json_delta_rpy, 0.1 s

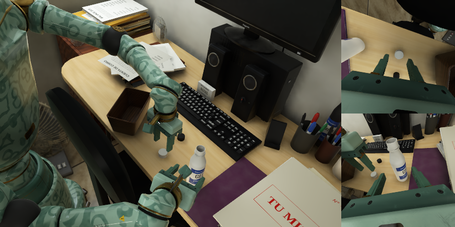R 665 -104 108, 37 82 -44, 91 -41 0, 71. L 578 34 75, 0 -2 -100, -76 65 -1, 50. Camera 620 -566 769, -3 73 -68, 99 10 6

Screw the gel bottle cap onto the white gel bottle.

{"right": {"position": {"x": 5.7, "y": 10.2, "z": -4.5}, "grip": 0.58}, "left": {"position": {"x": 1.5, "y": 2.6, "z": -11.0}}}
